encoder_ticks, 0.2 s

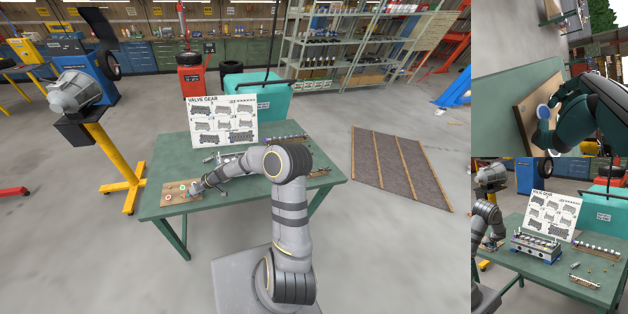R joints 17 35 35 114 65 29 -160, 462 224 16, 42 21 -88, -24 96 11, 11, tips 14 22 91, 15 54 92, 5 37 57. Torso joints 536. Base. Camera 19 139 652, 70 -18 -70, -24 -97 0
2246,2446,2441,3347,2786,2384,228,11,14,22,91,15,54,92,5,37,57,536,0,0,2048

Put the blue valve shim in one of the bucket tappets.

2252,2366,2425,3363,2778,2401,327,0,14,27,89,16,47,89,5,37,56,536,0,0,2048
